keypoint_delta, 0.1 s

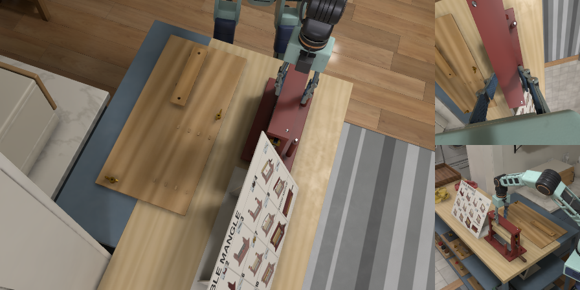R 240 884 557, -2 99 -10, 94 -1 -33, 55. Base. Camera 1108, 5 91 41, 100 -5 0

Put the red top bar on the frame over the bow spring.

R500508501511500496490500504
